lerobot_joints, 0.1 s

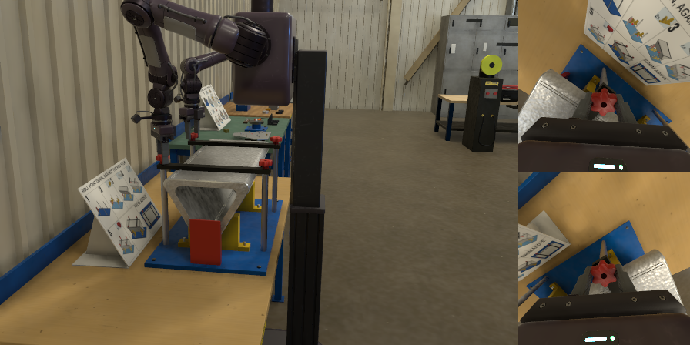R joints 93 79 -113 111 -71 -7 147, 384 -384 315, 0 0 -100, -45 -89 0, 42. L joints 112 3 -133 108 -45 9 -135, 385 16 312, 0 0 -100, 56 -83 0, 42. Torso joints 931. Base. Camera -124 1587 715, 11 -96 -27, -99 -12 2
{"right_j1.pos": 93.4, "right_j2.pos": 79.4, "right_j3.pos": -112.7, "right_j4.pos": 110.9, "right_j5.pos": -71.5, "right_j6.pos": -6.7, "right_j7.pos": 147.1, "right_grip.pos": 38, "left_j1.pos": 111.6, "left_j2.pos": 3.3, "left_j3.pos": -132.8, "left_j4.pos": 108.3, "left_j5.pos": -44.7, "left_j6.pos": 8.7, "left_j7.pos": -135.5, "left_grip.pos": 38, "t1.pos": 930.8, "forward.pos": 0.0, "left.pos": 0.0, "turn_left.pos": 0.0}

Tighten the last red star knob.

{"right_j1.pos": 93.1, "right_j2.pos": 79.5, "right_j3.pos": -112.4, "right_j4.pos": 110.9, "right_j5.pos": -71.6, "right_j6.pos": -6.6, "right_j7.pos": 149.7, "right_grip.pos": 51, "left_j1.pos": 111.6, "left_j2.pos": 3.1, "left_j3.pos": -132.9, "left_j4.pos": 108.3, "left_j5.pos": -44.5, "left_j6.pos": 8.8, "left_j7.pos": -136.9, "left_grip.pos": 54, "t1.pos": 930.9, "forward.pos": 0.0, "left.pos": 0.0, "turn_left.pos": 0.0}
